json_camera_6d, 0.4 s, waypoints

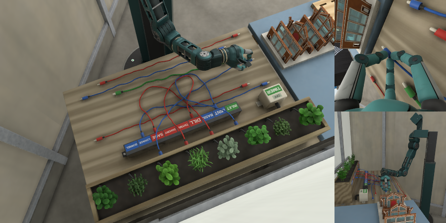R 361 -234 1146, 71 3 70, -63 47 61, 7, tips 0 -15 153, 9 5 152, -9 5 152. Base. Camera 1057, -4 -36 -93
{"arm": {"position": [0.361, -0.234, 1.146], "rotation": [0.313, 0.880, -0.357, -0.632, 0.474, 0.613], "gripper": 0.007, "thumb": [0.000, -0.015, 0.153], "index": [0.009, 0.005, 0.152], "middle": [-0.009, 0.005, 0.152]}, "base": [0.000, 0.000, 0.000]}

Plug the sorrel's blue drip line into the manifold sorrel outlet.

{"arm": {"position": [0.227, -0.269, 1.148], "rotation": [0.116, 0.923, -0.368, -0.662, 0.348, 0.664], "gripper": 0.000, "thumb": [0.000, -0.015, 0.152], "index": [-0.004, -0.002, 0.145], "middle": [0.004, -0.002, 0.145]}, "base": [0.000, 0.000, 0.000]}
